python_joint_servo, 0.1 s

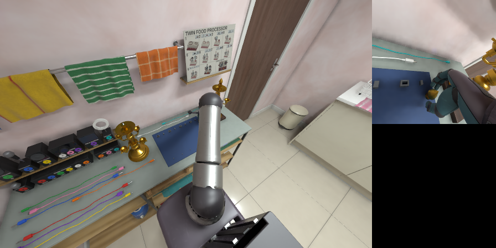R joints 37 67 0 70 9 5 -10, 615 -394 858, 2 -1 -100, 81 -58 2, 37, tips 15 21 124, 23 73 125, 7 73 125, -10 40 66, -21 39 59. Torso joints 769. Base. Camera 11 111 1654, 58 -35 -74, -52 -86 0
arm.servo_j([0.650, 1.175, 0.008, 1.219, 0.153, 0.079, -0.175])
arm.gripper.move(0.037)
arm.move_thumb(0.015, 0.021, 0.124)
arm.move_index(0.023, 0.073, 0.125)
arm.move_middle(0.007, 0.073, 0.125)
arm.move_ring(-0.010, 0.040, 0.066)
arm.move_little(-0.021, 0.039, 0.059)
torso.move(0.769)
base.move(0.000, 0.000, 0.000)

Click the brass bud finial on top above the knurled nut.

arm.servo_j([0.652, 1.197, 0.012, 1.208, 0.151, 0.065, -0.177])
arm.gripper.move(0.038)
arm.move_thumb(0.015, 0.020, 0.124)
arm.move_index(0.023, 0.074, 0.125)
